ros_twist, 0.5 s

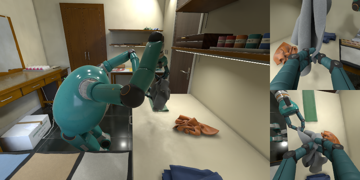R 480 -235 1156, 32 34 -89, 95 -19 27, 0, tips 0 -11 144, 12 6 146, -12 7 144. L 450 -149 1000, 26 -92 -29, -96 -27 0, 0, tips 0 5 146, 12 -6 147, -12 -4 146. Base. Camera 215 -911 1347, 15 92 -36, 99 -15 1

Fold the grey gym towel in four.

right_twist: {linear: {x: -0.012, y: -0.007, z: -0.019}, angular: {x: 0.00, y: 0.00, z: 0.00}}
right_gripper: {position: 0.001}
right_thumb: {thumb_x: 0.000, thumb_y: 0.000, thumb_z: 0.000}
right_index: {index_x: 0.000, index_y: 0.000, index_z: 0.000}
right_middle: {middle_x: 0.000, middle_y: 0.000, middle_z: 0.000}
left_twist: {linear: {x: 0.011, y: 0.064, z: 0.063}, angular: {x: 0.31, y: -0.03, z: 0.00}}
left_gripper: {position: 0.000}
left_thumb: {thumb_x: 0.000, thumb_y: 0.000, thumb_z: 0.000}
left_index: {index_x: 0.000, index_y: 0.000, index_z: 0.000}
left_middle: {middle_x: 0.000, middle_y: 0.000, middle_z: 0.000}
cmd_vel: {linear: {x: 0.000, y: 0.000}, angular: {z: 0.000}}
